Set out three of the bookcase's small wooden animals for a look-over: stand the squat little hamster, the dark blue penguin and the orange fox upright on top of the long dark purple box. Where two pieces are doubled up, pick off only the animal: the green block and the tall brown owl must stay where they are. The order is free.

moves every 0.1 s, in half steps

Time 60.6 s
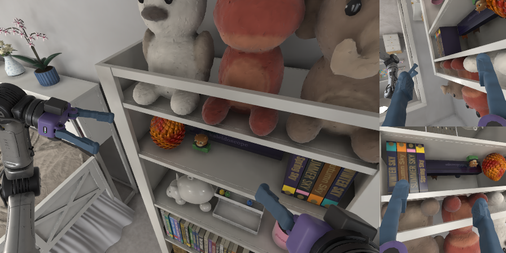C540 R539586300506558581411467531100e586608226 L447585351591542498501504600100e364635354

hold
R500496500 L500496500
R500484500e500484500 L500484500e500484500
R500468500e500466500 L500468500e500466500
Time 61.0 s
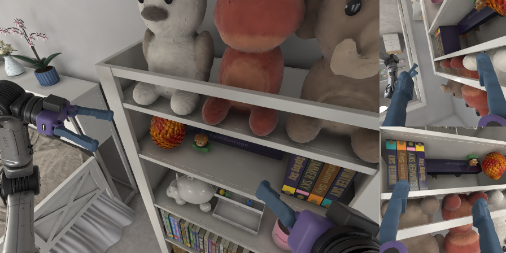C540 R539583300506558581411467531100e586607226 L447582351591542498501504600100e364633354

R500454500e500456500 L500454498e502456500
R500448498e495452503 L500448500e506450501
R500454500e498456502 L500454500e504454501
R500460500e500460500 L500460500e500460500
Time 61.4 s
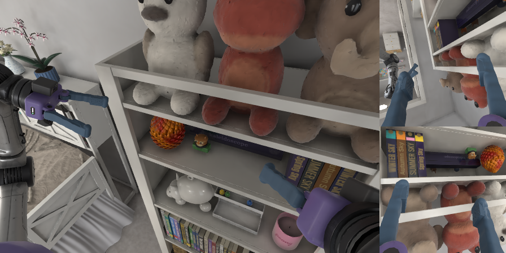C540 R539572300506558581411467531100e586597227 L447572351591542498501504600100e365623355

R500462500e500462500 L500462500e498462500
R500462500e500462500 L500462500e500462500
R500462500e500462500 L500462500e500462500
R500470500e502466498 L500470500e494468499
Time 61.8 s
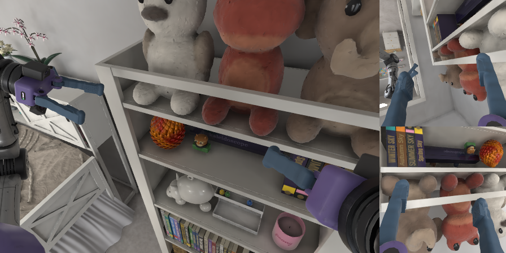C540 R539564300506558581411467531100e586588227 L447563351591542498501504600100e365614355

R500484500e505478497 L500486500e492482499
hold
L500500502
hold
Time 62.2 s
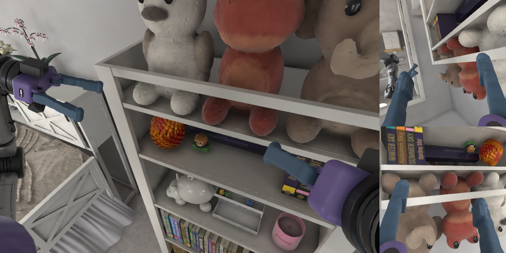C540 R539563300506558581411467531100e586585226 L447562351591542498500504600100e364612354

hold
R499506504503494509500 L503500496491502495500
R501512508506488517496 L505502495481502491496
R504518513507484523500 L507502493475502488500
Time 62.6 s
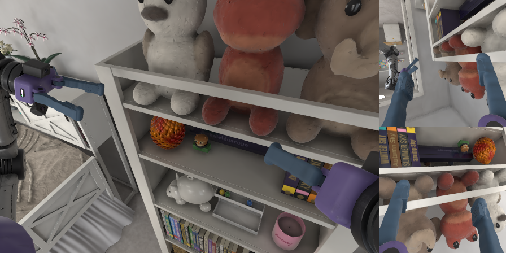C540 R539565301497556583412459524096e588589225 L447562350592538493502514599100e363614354

R504520515510482528496 L509502491470504485494
R502518516512482530500 L511502492468506485500
R498516516512482530497 L513500492468506485500
R495516518514482530500 L515500492468506485500
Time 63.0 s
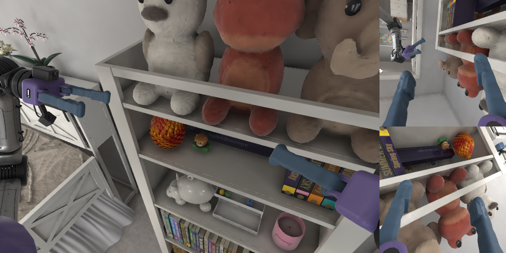C540 R539569305473545585422438508091e593601221 L450563348595524482509537592094e362620354

R495514519516484531497 L517502492468506485495
R494514523516486531500 L521500493468506485500
R492512525516486531496 L523500493468506485497
R490514527516486531500 L523500493468508485500
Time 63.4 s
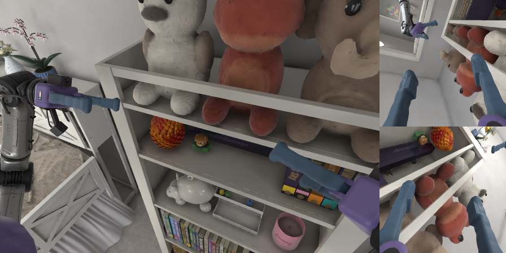C540 R537572310455526585438422491084e595611216 L455563347596507473518558580086e362627354

R490514529517488533497 L525500496468508485500
R487514530517490533500 L527500496468506485500
R487516532518490531496 L529502494468506485495
R485520534518492531500e500524498 L529502494468508483500
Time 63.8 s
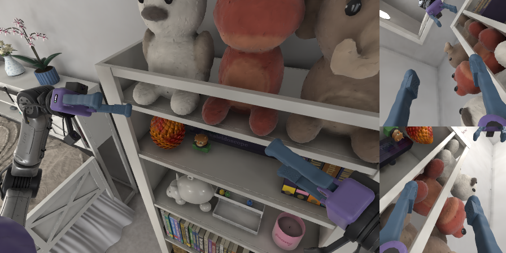C540 R535575317445502583460411476077e596619213 L461563345594489468530573562081e364634355

R483522534517492533496 L531502499468508483497
R481522534515494533500 L531502499468508483500
R479526533515494535496 L531504497468508483497
R477526529515496535500 L531504497468506483500
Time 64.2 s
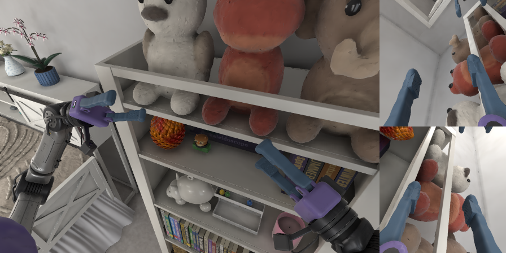C540 R530581325443478579486408464069e596626216 L468564345589469468543581540075e368643355

R478528525515498535496 L531504499468506483497
R475528520515498535500 L531504497470506483500
R477528519513498534497 L531506499470506481497
R475528517511498534500 L529506498468504481500
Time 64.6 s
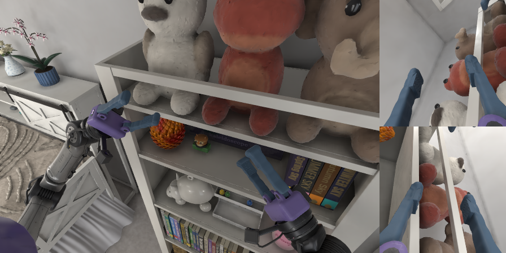C540 R525587329451455575510412454062e596632223 L475565345582450474555581518069e374650355

R476528513509500536496 L527508496468504481497
R477524507509502538500 L525508494468504481500
R479522505509504538497 L525508496468502481496
R479522503507504535500 L523508495470502483500
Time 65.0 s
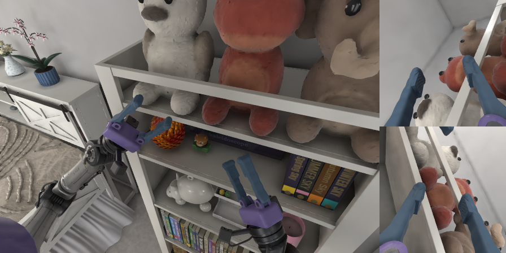C540 R520593331468439572533421448055e594642234 L480566343574434486567575498062e380657355

R482520501505504535500 L519508495470502483497
R482518499503504537500 L517508494468500481500
R484518498503504537500 L515510494468500483496
R486518496501506536500 L513510494468500483500
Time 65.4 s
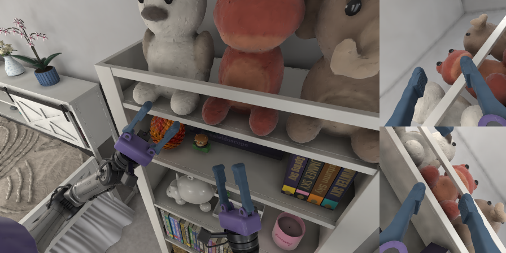C540 R516597330488431571552435445055e587654246 L484568342564423503576562480055e388662354

R488516496499506536500 L513510494468498485500
R490514497497506536500 L511510494468496487500
R493512495494506538500 L507512495466496487500
R494512497494508538500 L505514495466496487500
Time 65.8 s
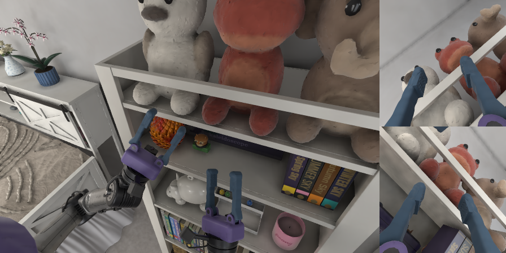C540 R514600329512433573566450444055e577665256 L486571341555421525582547468055e399667352

R496514499493508535500 L505516497465496489500
R498514500489506535500e445530540 L504516499465496491500
R500512502489506535500e443522540 L504518499465494493500
R501512504487506532500 L502520500464494497500
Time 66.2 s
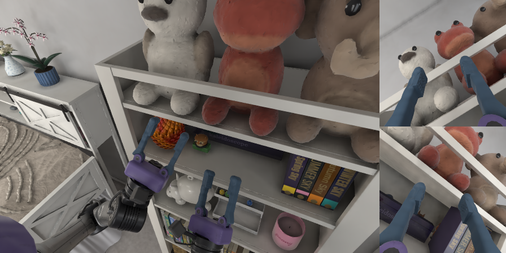C540 R514603330532445577575465444055e564673266 L487575341549427548586532460055e413673346

R505512507485506532500 L502522500464496499500
R507512509483506534500 L504524503464496499500e560508475
R510512512481506534500 L505526507465496503500
R512510514479504531500 L507528509465496505500
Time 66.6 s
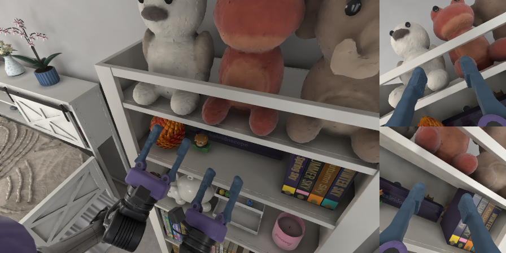C540 R516606332547466582580477444055e551677274 L488581342548444567587521456055e425675341

R516510517479502529500 L506530511465496507500
R522510517477502529500e461494529 L508532513464498509500
R527510520475500529500e466490527 L510532516464498511500
R533510523477498529500e470490522 L509534522466498513500
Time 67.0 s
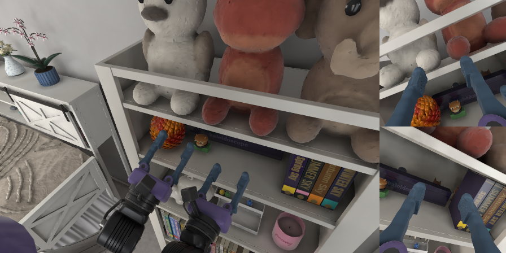C540 R521608336552492585584486448055e541676280 L490588345550468581587515452055e437675334

R539508524477498529500 L508534526466500513500
R547506523477496529500 L510536530466502513500
R552508520480494527500 L509536534466502513500
R546506515484494524500 L506538541466502513500
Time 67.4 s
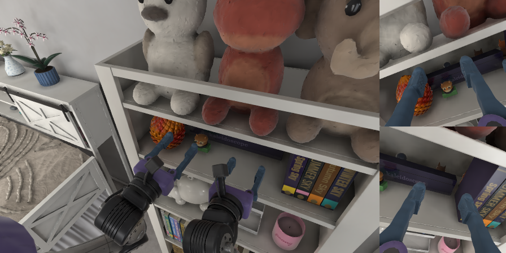C540 R532610341548517586588496452055e537674284 L492596352553495585585511448055e444673330

R537502512489494517500 L503540545466504511500
R519500505 L501542551466504511500e506494499
R506500501500500502500 L498540554468504509500
L495532546473504506500
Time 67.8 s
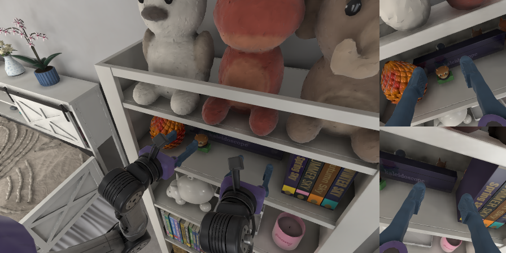C540 R535610342545522587589500454055e536673285 L492605363555520581582503443055e445672329

L495524534479504503500
L495512518490502500500
hold
hold
hold
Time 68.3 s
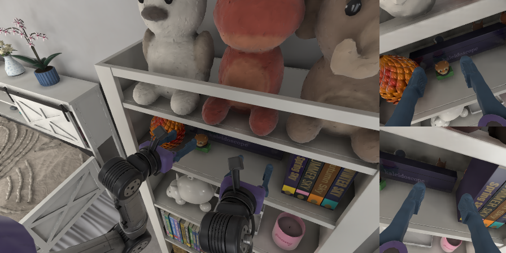C540 R535610342545522587589500454055e536673285 L491607367556526578581500442055e446672329

R509508507506506513495
R516516515511510524491
R520520517512510528500
R520520515514512528493
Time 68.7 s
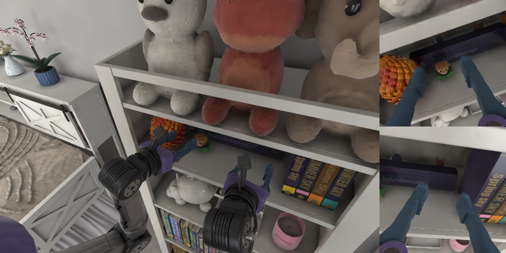C540 R538613345546523585585516450046e533676283 L491607367556526579581500442055e446672329

R520522515516514529500
R520522517516512529496
R520520517516512529500
R520520517514512526495e483514491
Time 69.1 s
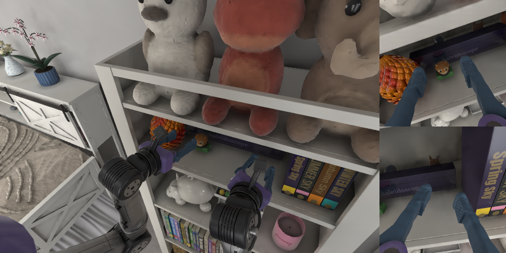C540 R543617348549524584573540445037e527680281 L491607367556526579581500442055e446672329

R520522517514512526500e501512490
R522522515516514529495e510510489
R524520518516514529500e501510490
R522520517516512527495e501510490
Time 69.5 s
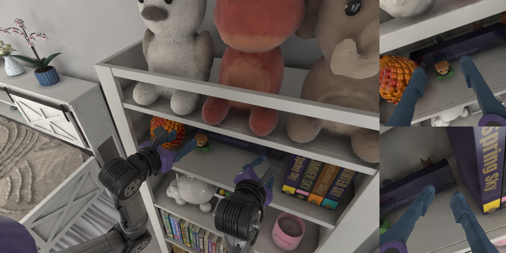C540 R548622352553525581557561445027e527683279 L491607367556526579581500442055e446672329

R520522517516512527500e510508489
R522522517516512527495e514506490
R524522518516512527500e503508492
R524522518518512527497e499508492
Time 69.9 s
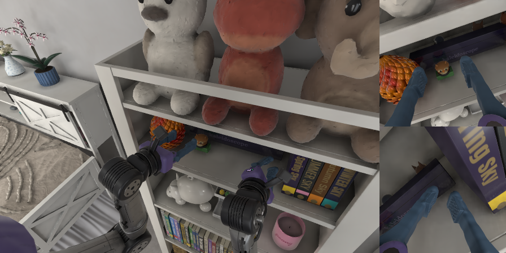C540 R553627356555526579537578449017e528684277 L491607366556526579581500442055e446672329

R523522520518514527500e495508493
R526524518517514525500e501506494
R526524518517512525500e509504493
R528522518518512525500e501504494
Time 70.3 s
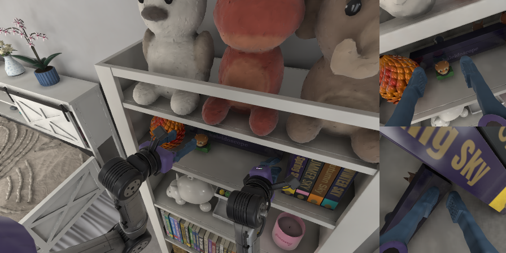C540 R558632360558527577515589458014e529685275 L491607367556526579581500442055e446672329

R526520516517512525500e490504499
R520518513513510520500e498502498
R513510508508506511500e507500497
hold
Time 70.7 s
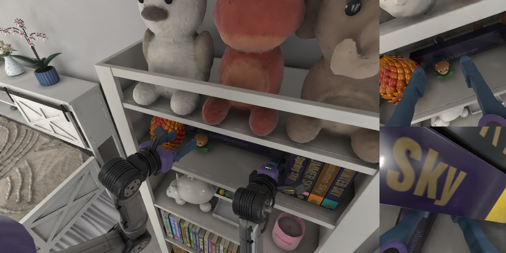C540 R563636363559527576499594467014e528686275 L491607367556526579581500442055e446672329

hold
R498500500
hold
R504500499
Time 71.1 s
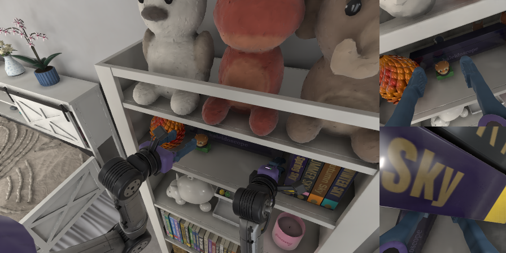C540 R563636363559527576499594467014e528686275 L491607367556526579581500442055e446672329

R511500496
R513500492
R515500492
R520500489
